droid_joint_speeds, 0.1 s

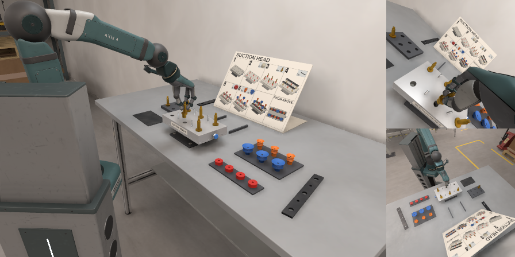R joints 50 -13 128 28 0, 336 -305 141, 1 0 -100, 64 -77 0, 2, tips 15 38 124, 24 53 124, 6 57 125. Torso joints 480. Base. Camera -639 -385 511, 90 4 -43, 4 -100 -1

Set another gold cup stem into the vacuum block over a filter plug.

[-0.01, 0.03, 0.04, -0.07, 0.01, 1.00, -0.009, -0.016, 0.004, 0.000, 0.000, 0.000, 0.000, 0.000, 0.000, 0.000, 0.000, 0.000, 0.00]
